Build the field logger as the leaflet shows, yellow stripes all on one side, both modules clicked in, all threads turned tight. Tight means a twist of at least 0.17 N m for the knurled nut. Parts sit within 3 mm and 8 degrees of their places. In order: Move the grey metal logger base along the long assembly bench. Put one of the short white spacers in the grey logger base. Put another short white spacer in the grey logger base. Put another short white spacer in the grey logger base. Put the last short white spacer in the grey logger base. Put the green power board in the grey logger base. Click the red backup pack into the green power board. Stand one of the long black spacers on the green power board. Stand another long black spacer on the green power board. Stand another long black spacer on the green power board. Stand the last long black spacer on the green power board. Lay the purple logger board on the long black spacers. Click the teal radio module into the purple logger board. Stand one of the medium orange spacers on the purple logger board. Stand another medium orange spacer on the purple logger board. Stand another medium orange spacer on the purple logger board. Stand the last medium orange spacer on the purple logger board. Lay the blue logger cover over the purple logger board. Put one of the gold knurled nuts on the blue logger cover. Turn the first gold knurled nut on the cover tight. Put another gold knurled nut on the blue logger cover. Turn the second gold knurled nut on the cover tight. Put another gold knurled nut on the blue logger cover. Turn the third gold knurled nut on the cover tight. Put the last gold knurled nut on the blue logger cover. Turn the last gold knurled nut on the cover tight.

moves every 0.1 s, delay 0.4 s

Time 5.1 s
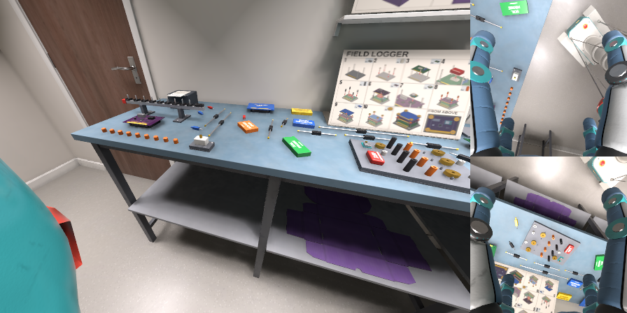C534 R629470266500600500425500567126t500427623i572500623m500572623r428500623e615435196 L538452323500600499575499434126t500573623i573500623m500427623r427500623e472427329 E541534

hold
hold
R497513495501492501500 L485499503500505500500e484496505
R494528491503482502500 L469499507500511500500e466490509
R492539488504475502500 L456498509500516500500e453487510
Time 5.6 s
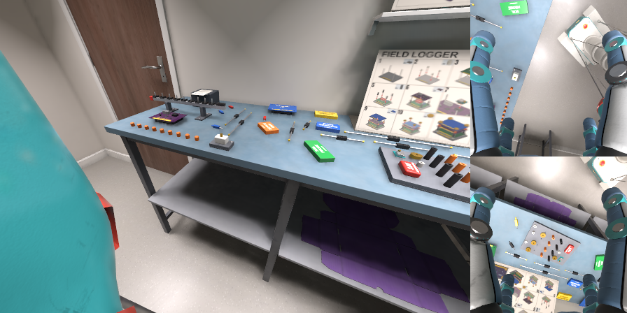C534 R632470256500600500431500572126t500427623i572500623m500572623r428500623e612435187 L545452320500600499570499428126t500573623i573500623m500427623r427500623e479427331 E546534

R491546486505471502500 L449497510500519500500e448491511
R491550486506469503500 L447498512500519500500e449500512
R491551486506469504500 L447499512500519500500e451507511
R491550486505470503500 L447499512500520501500e451510508
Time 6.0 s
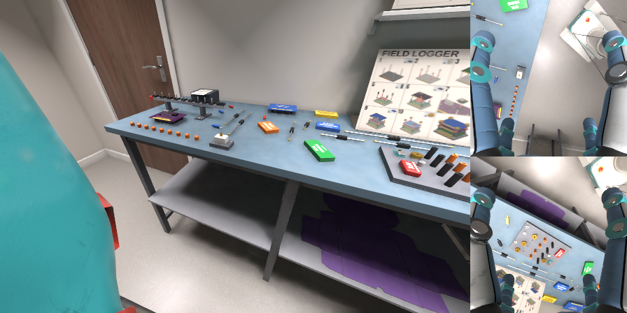C534 R630478253498600503419496558126t500427623i572500623m500572623r428500623e614438183 L536451322500600499561499421126t500573623i573500623m500427623r427500623e472424333 E546534

R492547487505471502500 L446498512500520501500
R493537489504476502500 L446498512500520500500
R495527492503483502500 L447499512500520500500
R497513496502491501500 L447499513500520501500
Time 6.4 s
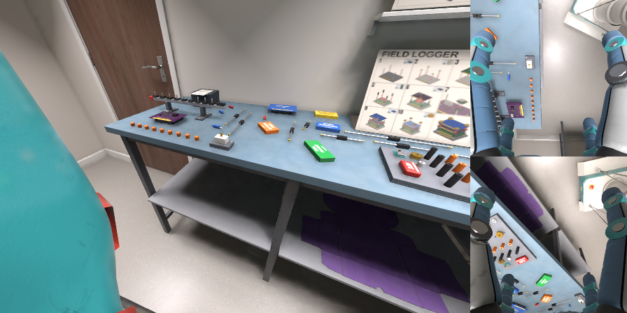C534 R627501247490599509402489515126t500427623i572500623m500572623r428500623e618449172 L513451328501600500535499406126t500573623i573500623m500427623r427500623e449423338 E546534

R499503498 L448502512500519501500
L457517509500516501500
R499498499500500500500 L469533507500512500500
R500499500 L484545504
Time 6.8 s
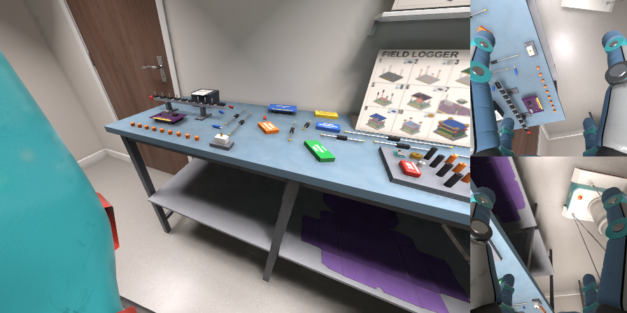C534 R624517243484598510402486483126t500427623i572500623m500572623r428500623e619457166 L490452334501600500505500400126t500573623i573500623m500427623r427500623e427429339 E546534

L495551500
L499553499
L499552499500501500500
R499498499 L499552499
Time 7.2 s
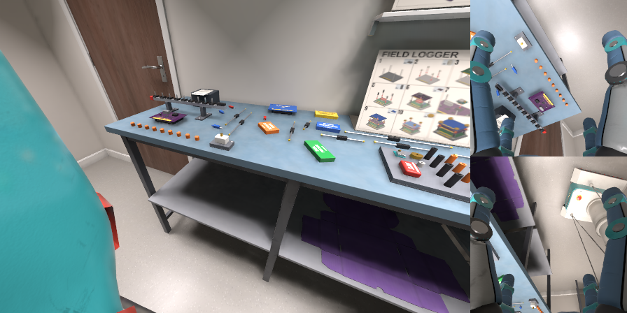C534 R624517243484598511403486482126t500427623i572500623m500572623r428500623e619458165 L474462338501600500484500401126t500573623i573500623m500427623r427500623e409436334 E546534

L500553499
L500553499
L499552499
L499551499
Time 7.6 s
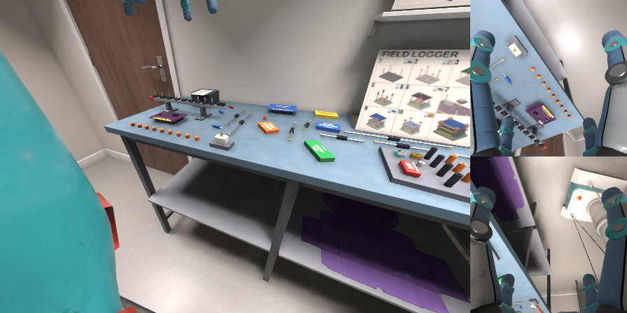C534 R624517243484598511403486482126t500427623i572500623m500572623r428500623e619458166 L473486338500600500483500401126t500573623i573500623m500427623r427500623e402441332 E546534

L499548499
L499539499e509508508
L499527499e507505506
L500514499
